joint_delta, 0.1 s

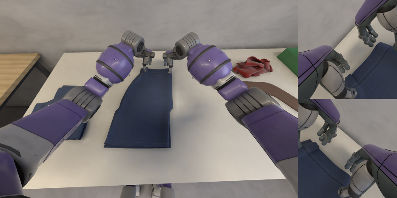R joints 80 19 -52 75 34 -68 27, 651 -63 62, 0 0 -100, 97 26 0, 47, tips 15 16 124, 21 78 125, 4 78 125, -13 79 122. L joints 73 11 -35 75 23 -73 16, 651 58 63, 0 0 -100, -96 26 0, 48, tips 15 -15 124, 21 -78 125, 4 -78 125, -12 -79 122. Torso joints 422. Base. Head 5 58. Camera 159 4 489, 53 5 -85, 9 -100 0

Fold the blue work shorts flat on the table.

R500500500502499499501501t500500500i500500500m500500500r500500500 L499501500502500499500501t500500500i500499500m500500500r500500500 B500498506 E500500
